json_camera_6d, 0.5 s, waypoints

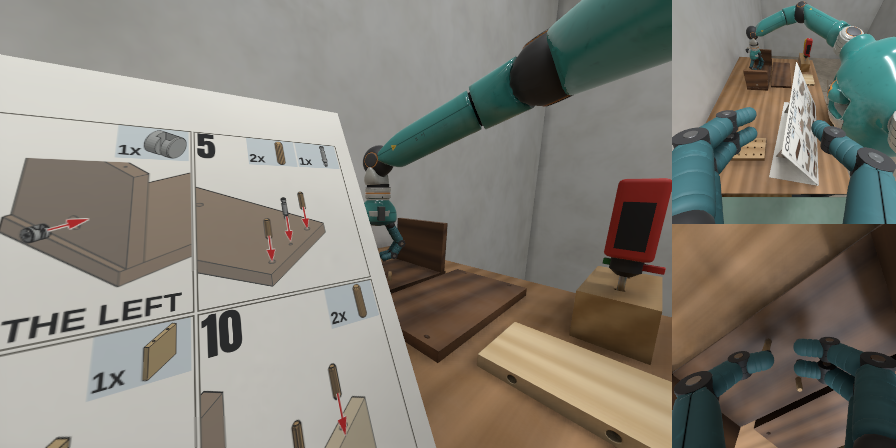R 100 88 551, 1 99 14, 100 -1 4, 18, tips 0 -18 130, 12 17 130, -12 17 131. L -408 -208 -61, 74 39 54, 55 11 -83, 57, tips 0 38 146, 12 -36 146, -12 -36 147. Base. Camera 208, 0 -99 -14
{"right": {"position": [0.100, 0.088, 0.551], "rotation": [-0.045, -0.137, 0.990, 0.999, -0.012, 0.044], "gripper": 0.018, "thumb": [0.000, -0.018, 0.130], "index": [0.012, 0.017, 0.130], "middle": [-0.012, 0.017, 0.131]}, "left": {"position": [-0.408, -0.208, -0.061], "rotation": [0.385, -0.914, 0.131, 0.548, 0.112, -0.829], "gripper": 0.057, "thumb": [0.000, 0.038, 0.146], "index": [0.012, -0.036, 0.146], "middle": [-0.012, -0.036, 0.147]}, "base": [0.000, 0.000, 0.000]}

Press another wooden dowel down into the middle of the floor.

{"right": {"position": [0.100, 0.104, 0.553], "rotation": [-0.046, -0.137, 0.990, 0.999, -0.013, 0.045], "gripper": 0.018, "thumb": [0.000, -0.018, 0.130], "index": [0.012, 0.017, 0.130], "middle": [-0.012, 0.017, 0.131]}, "left": {"position": [-0.408, -0.208, -0.061], "rotation": [0.385, -0.914, 0.131, 0.548, 0.112, -0.829], "gripper": 0.057, "thumb": [0.000, 0.038, 0.146], "index": [0.012, -0.037, 0.146], "middle": [-0.012, -0.036, 0.147]}, "base": [0.000, 0.000, 0.000]}
